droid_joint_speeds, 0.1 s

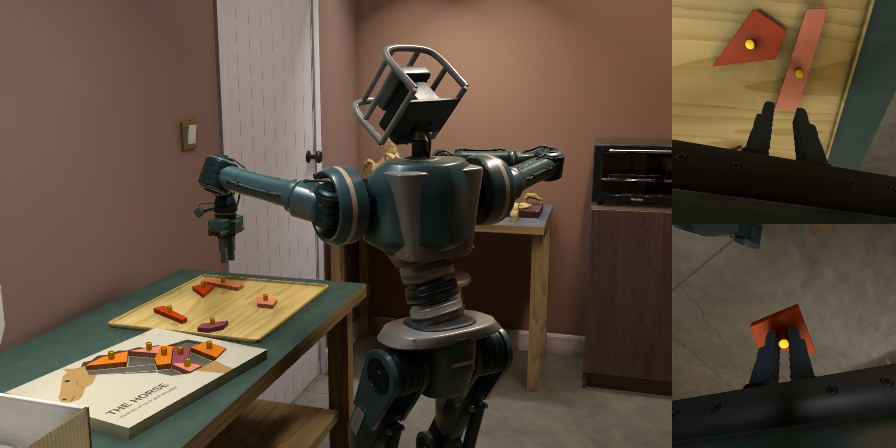R joints 111 74 -101 137 101 -93 129, 303 -266 160, 0 -1 -100, 91 42 -1, 12. L joints 106 40 -121 71 -71 75 58, 564 307 100, 0 0 -100, 55 -84 0, 22. Torso joints 422. Base. Camera -1455 997 616, 87 -45 -20, -46 -89 -2

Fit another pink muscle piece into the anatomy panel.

[-0.01, 0.00, 0.03, 0.05, -0.02, -0.01, 0.79, 1.00, -0.31, -0.25, 0.05, -0.56, 0.05, -0.08, -0.31, 0.80, 0.000, 0.000, 0.000, 0.00]
